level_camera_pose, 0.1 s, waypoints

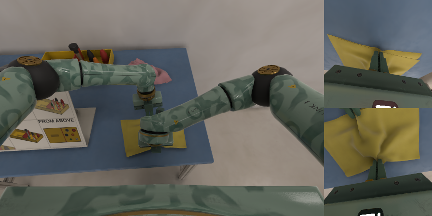R -21 561 193, -1 99 15, 100 0 6, 2. L -53 567 319, 4 97 -23, 99 0 16, 3. Base. Head 0 57. Camera 593, 0 84 54, 100 0 0
R495640298499599515600500506002 L487642330504597477599500516003 B500500500 E500500

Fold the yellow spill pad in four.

R495634298500599514600500506000 L487635331503597476599500515005 E502499
